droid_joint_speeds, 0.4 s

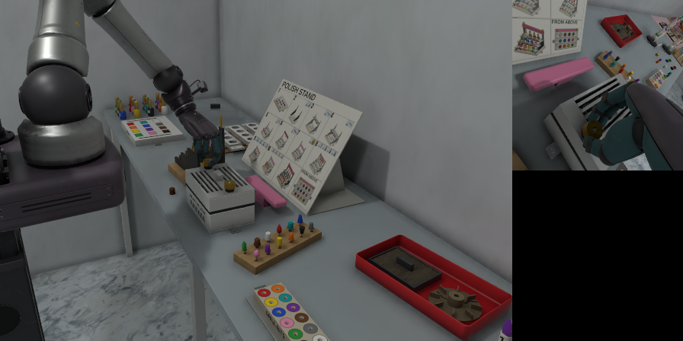R joints -72 51 -36 104 -11 44 119, 429 204 124, 1 0 -100, 42 -91 0, 19, tips 16 29 124, 24 62 125, 6 63 125, -10 43 56, -22 42 51. Torso joints 749. Base. Camera -23 -860 599, 45 80 -40, 87 -49 1

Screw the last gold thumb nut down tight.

[0.47, 0.27, -0.01, -0.64, 0.90, 1.09, 1.02, 0.96, 0.000, -0.013, 0.005, 0.002, 0.007, 0.002, -0.001, 0.006, 0.002, 0.000, 0.000, 0.000, 0.000, 0.000, 0.000, -0.001, 0.000, 0.000, 0.000]
